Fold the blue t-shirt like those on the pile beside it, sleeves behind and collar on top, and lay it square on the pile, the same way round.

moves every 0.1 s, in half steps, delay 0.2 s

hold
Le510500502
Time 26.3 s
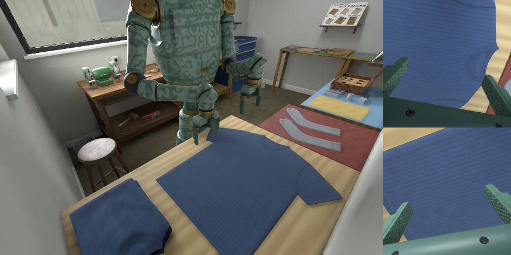C534 R512627412500600499581500559110e441560422 L567608443500600499581501559110e552572512

Le526498506
Le535498507
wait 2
R498498501
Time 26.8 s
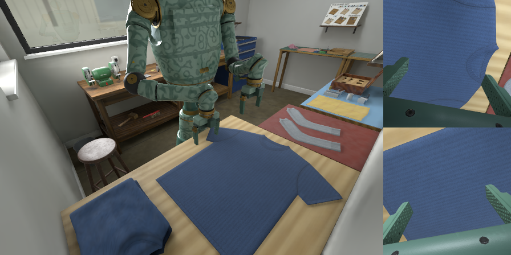C534 R512628412500600499581500559110e441560422 L567608443500600500581500559110e558572513

hold
hold
hold
B499497501
B496490504
B492482508
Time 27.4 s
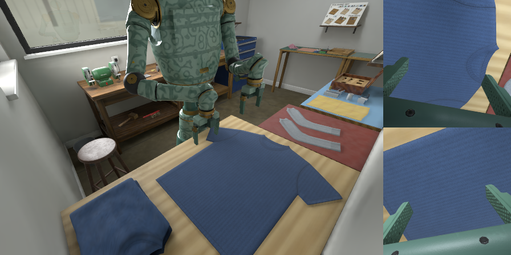C534 R512627412500600499581500559110e440560421 L567608443500600499581501559110e557572513

B490475510
B488469512
B486466514
B486465515
B486465514
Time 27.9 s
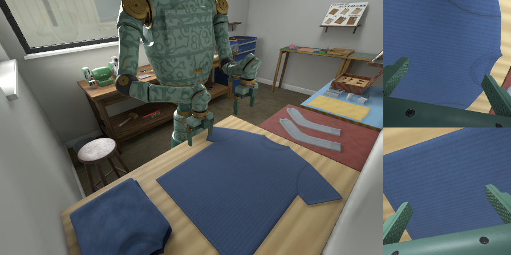C534 R502627409500600499578500562110e429560415 L556608442500600499579501562110e542572512

B487468513
B489474511
B492480508
B495488505
hold
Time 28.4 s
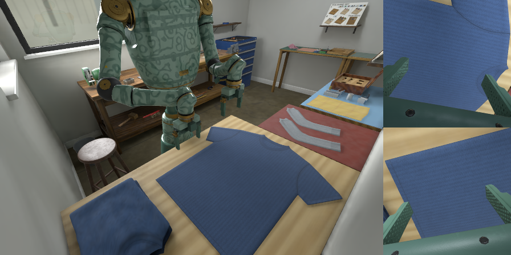C534 R489627405501600499575500566110e417560408 L542608441500600500576500565110e526572509

hold
hold
hold
hold
R492498492 L513502510500508500500
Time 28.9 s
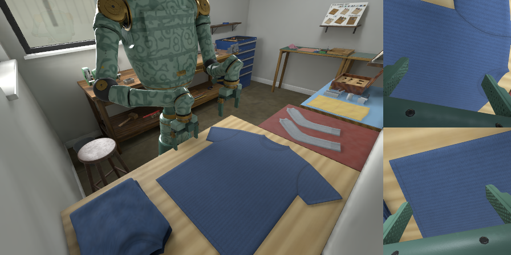C534 R488627405500600499575500566110e417560408 L541608441500600499575501566110e525572509

R488496486500500500495 L528506521500516500495
R485494480 L535508527500520500500
R481494475500500500495 L539510531500522500496
R477492471 L545512535500526500500
R474492468500500500496 L551514539500530500496
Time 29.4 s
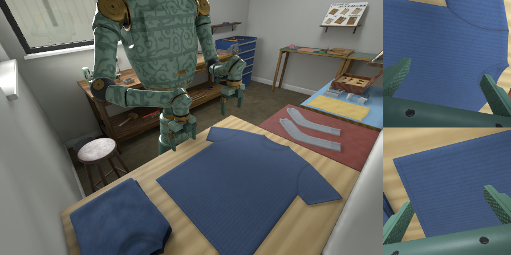C534 R485627401500600499575500566101e413558406 L547609445500600499583500556101e530573515

R475492465 L556514540500532500500
R475492465500500500496 L556514541500534500496
R472490464 L560514544500534500500
R470490465500500500496 L560514544500534500496
R472492464 L558514545500534500500
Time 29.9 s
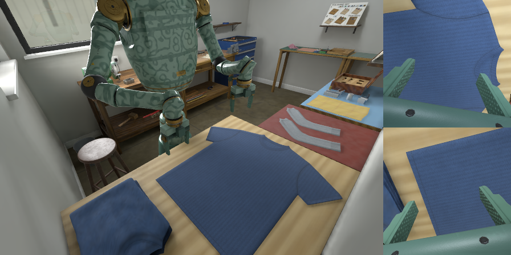C534 R478624392501600499575500566093e407554403 L562614456500600499596500529093e542571526

R472492464503500501496 L557514543500534500496
R473490466 L556514541500532500500
R475492467 L553514539500530500497
R477494471 L548512536502528499500
R480494474500500500495 L542510532501526497500
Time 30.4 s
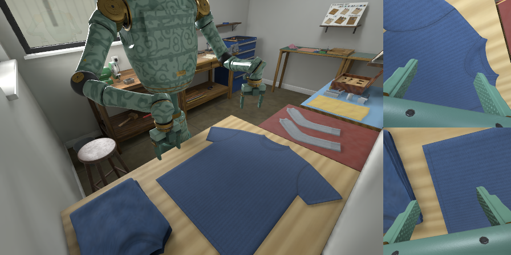C534 R470622382500600500575500566085e402550401 L578618467499600500600501497082e551567535

R481494475 L536508528499522498500
R486494482 L529508523500516500500
R492496490 L516504513500510500500
L506500504500504500497
L501500502500500500497
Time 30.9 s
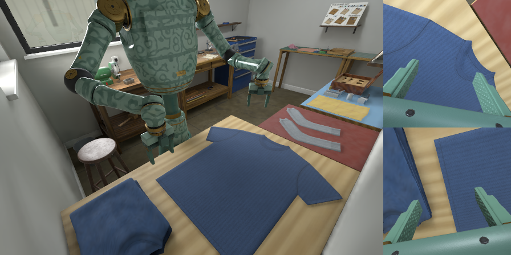C534 R466621376500600501575500566080e400548400 L587621474500600500597500477082e555565539

hold
hold
hold
R500502500 L498502501
R500514500e499512498 L498512501e506510504
R498528501e498526496 L500528500e514520507
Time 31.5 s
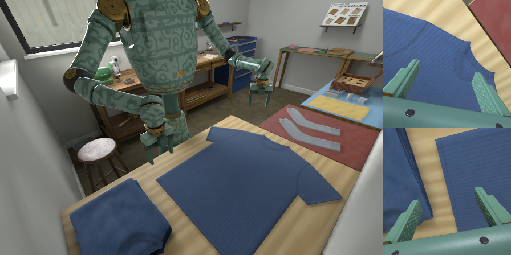C534 R465621376500600500575500566080e400548400 L588621475500600500597500476079e556565539

R500540500e498536496 L500540500e516528506
R502550499e502542499 L500550500e513532505
R500550500e502544499 L500550500e512534504
R498544501e499540498 L500542500e510534504
R498540501e498538496 L500540500e510534504
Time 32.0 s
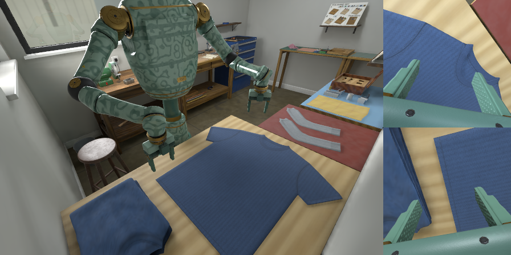C534 R465631376500600500575500566080e400556400 L588631475500600500597500476079e558571541

R499538503e498538496 L500538500e510534504
R501538502e498540496 L500538500e510534504
R500542500e501540497 L500540500e512534504
R500542500e500540496 L500542500e512532504
R500536500e498536496 L500538500e513530505
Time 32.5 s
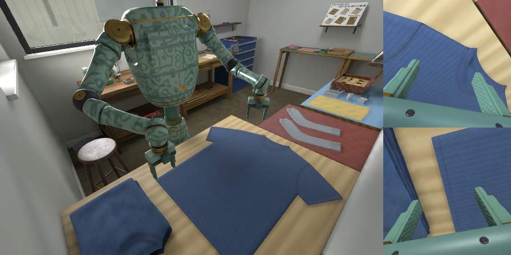C534 R465644376500600500575500566080e400569399 L588644474500600500597500476079e562582542

R500528500e495532493 L499530503e516526508
R500516500e495524493 L500516500e518516508
Re496508495 Le512502504
hold
hold
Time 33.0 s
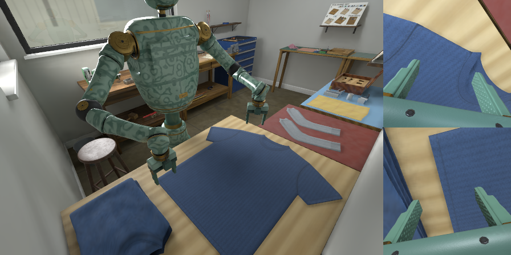C534 R465650376500600500575500566080e399576397 L588651474500600500597500476079e566587543

hold
hold
R500506500500492500500 L498504501500504500500
R500510500500482500497 L499508503500508500497
R500510500500476500500 L497510503500508500500
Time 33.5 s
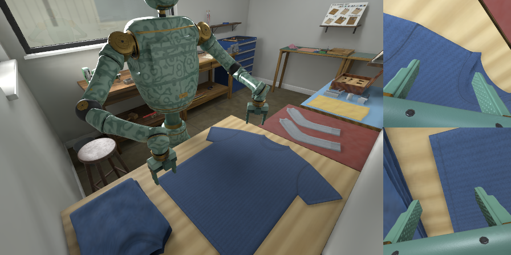C534 R465651376500600500573500568080e399576397 L588651474500600500597500475079e566587543

R502510499500474500500 L496510502500510500500
R502510499499474498500 L498512501500510500500
R501510497499472498500 L498512501500510500500
R499512498500472500500 L497512503500512500500
R502512499500472500496 L497512503500512500497
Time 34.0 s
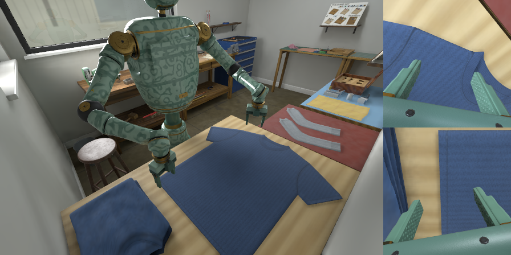C534 R466654375500600500554500584077e400577398 L588654475500600500594500466076e565588543

R502512499500470500500 L496512502500512500500
R502514499500468500500 L496514502500512500500
R502514499499468498500 L499514503500512500500
R500514500499468498497 L499512503500512500496
R500514500500468500500 L497514503500512500500
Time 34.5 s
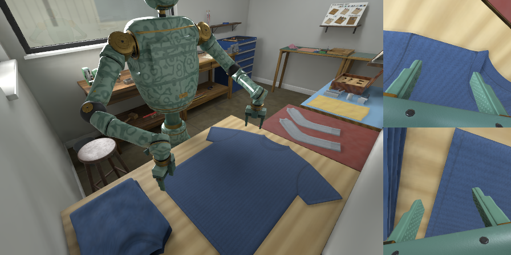C534 R466658375500600501530499595073e402578398 L587658475500600500590500456073e565588543

R502514499498468501500 L496514502500512500500
R504512498497468499500 L498514501498512501500
R502512499500468500497 L498512501497514499500
R499514498500468500500 L497512503499514498500
R501514497500468500500 L497514503500512500496
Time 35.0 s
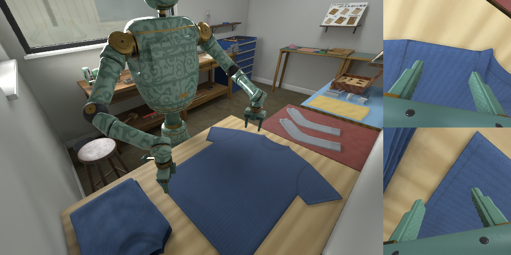C534 R467662375500600500499500600067e404580399 L587662475500600500584500446069e564589542

R502514499500468500500 L498514501500512500500
R502512499499468498497 L498512501500512500500
R502512499499470498500 L496512502500512500500
R500512500500472500500 L496512502500512500497
R502512499500472500500 L498512501500510500500
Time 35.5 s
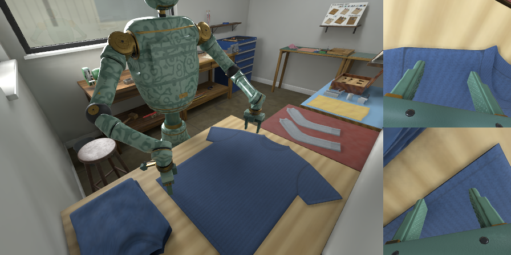C534 R467665374500600500468500595064e406581399 L586665476500600500577500436065e563590542

R502512499500472500500 L498512501500510500500
R502510499500474500500 L497510503500510500500
R500510500500476500496 L497510503500510500500
R499510498499476498500 L499510503500510500500
R501508497499478498500 L498508501500508500497
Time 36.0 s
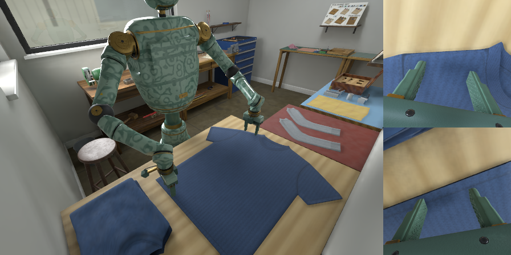C534 R468669374500600500443500582060e408582400 L585669476500600500569500428062e562591541

R500504500500488500500 L500504500500504500497
hold
R500500500
L498500501
hold
hold
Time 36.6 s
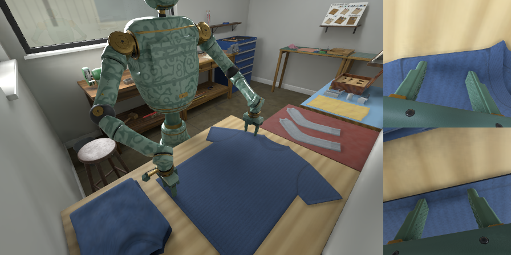C534 R468671374500600500435500576060e409583400 L585670476500600500566500425059e562591541

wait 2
R500502500 L500502500
R500504500 L500504500
R501506502500498500500 L500506500
R499506503 L500506500
R498504501 L498504501
R500504500 L498504501
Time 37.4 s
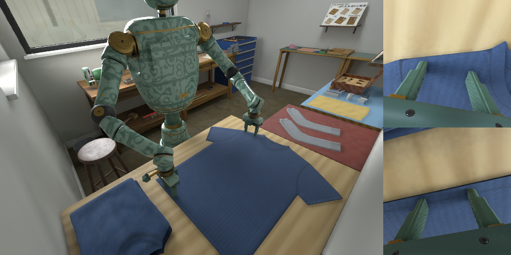C534 R468672374500600500434500575060e409583400 L585672476500600500566500425059e562591540

R500506500 L500504500
L500504500
L500506500
hold
hold
hold
